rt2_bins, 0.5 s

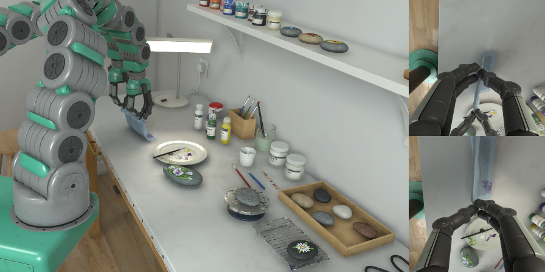R 668 -205 110, 12 -6 -99, 79 -60 13, 0, tips 0 -9 145, 12 3 146, -12 8 147. L 749 -100 111, 3 -5 -100, 76 -64 6, 0, tips 0 10 145, 12 -4 147, -12 -4 146. Camera -694 -693 697, 89 17 -42, 21 -98 7

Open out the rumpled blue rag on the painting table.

0 162 93 164 98 83 125 255 128 128 128 128 128 128 128 128 128 166 92 164 90 88 123 255 128 128 128 128 128 128 128 128 128
